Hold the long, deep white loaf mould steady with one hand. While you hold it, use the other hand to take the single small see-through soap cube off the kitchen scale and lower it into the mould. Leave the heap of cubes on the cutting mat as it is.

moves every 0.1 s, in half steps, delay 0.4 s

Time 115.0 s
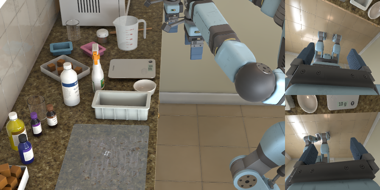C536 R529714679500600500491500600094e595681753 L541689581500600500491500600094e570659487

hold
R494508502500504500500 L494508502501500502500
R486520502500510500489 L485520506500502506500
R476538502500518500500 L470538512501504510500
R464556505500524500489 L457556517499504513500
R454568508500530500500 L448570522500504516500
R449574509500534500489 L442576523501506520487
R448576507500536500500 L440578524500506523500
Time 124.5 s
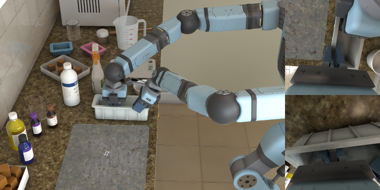C536 R469775613500600500600500491021e546706674 L491765602446584505510500600011e557698513

hold
hold
hold
R500498500
R500488500
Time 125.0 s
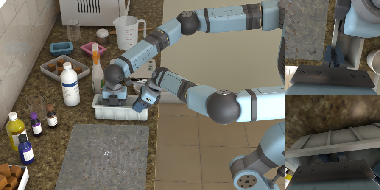C536 R469776613500600500600500490021e546707673 L491765602446584505509500600011e557698513

R500474500
R500458500
R500444500
R500428500
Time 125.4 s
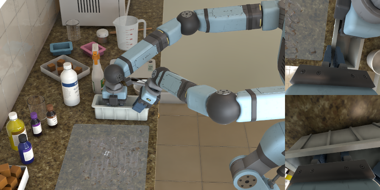C536 R469776613500600500600500490036e546707673 L491765602446584505509500600011e557698513

R501416502500500500529 L500500500500500500533
R499410502
R500410500499500498540
R501420498499500498535
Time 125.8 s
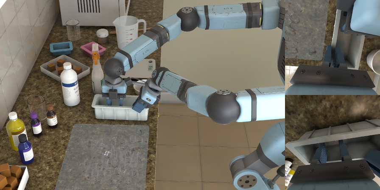C536 R469768613500600500600500490036e545703675 L490765602446584505509500600011e557698513

R500434500500500500519
R500452500
R500468500 L500498500
R500486500 L504486499
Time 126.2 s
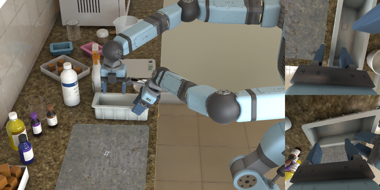C536 R469748613500600500600500490075e545693677 L491765602446584505510500600044e557698513

L508468498500500500520
R500500500 L518446497
L530432494500500500540
L537428490500500500540
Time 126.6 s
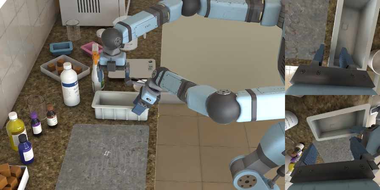C536 R469737613500600500600500490094e546687678 L491765602446584505510500600044e557698513

L536432488500500500520
L530450490
L521468492
L510486497
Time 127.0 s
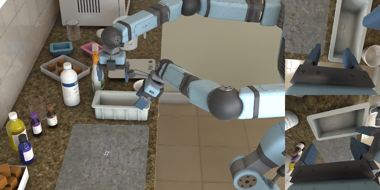C536 R469736613500600500600500490094e546687677 L494754601446584505509500600074e558691509

L502496499
hold
hold
hold
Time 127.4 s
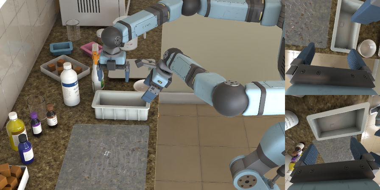C536 R469736613500600500600500490094e546687677 L501742599445584505510500600094e559683504

L500500500
hold
hold
hold
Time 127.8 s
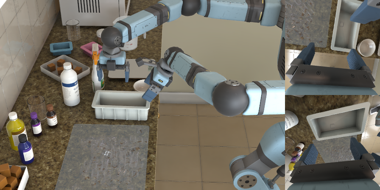C536 R469736613500600500600500490094e546687677 L502742599446584505509500600094e559683504

hold
hold
hold
hold
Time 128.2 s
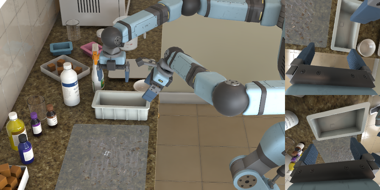C536 R469736613500600500600500490094e546687677 L502742599446584505509500600094e559683504

done
